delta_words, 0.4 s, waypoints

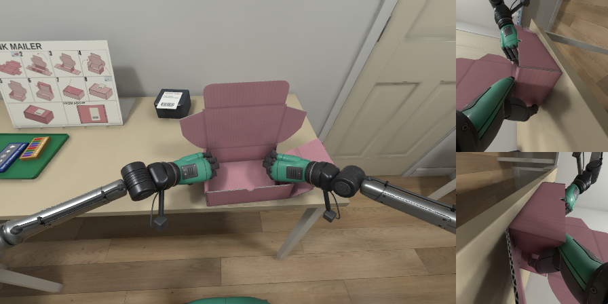R 149 481 381, -8 56 82, -100 0 -9, 0, tips 10 42 124, 21 57 126, 3 54 125, -12 53 121, -28 52 109. L -75 482 350, 2 77 64, -98 14 -14, 12, tips 16 -42 124, 21 -68 126, 4 -70 127, -12 -72 122, -27 -76 109. Base. Head -2 41. Camera 1290, 0 74 67, 100 0 0

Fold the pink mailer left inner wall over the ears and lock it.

R right 1 down 10 away 2 tipaway 0t506515495i500489496m501495498r500500500l500499500 L left 6 down 8 away 1 tipleft 8 open 32t499520501i500485499m500488498r500490500l500492500 B500500500 E499500
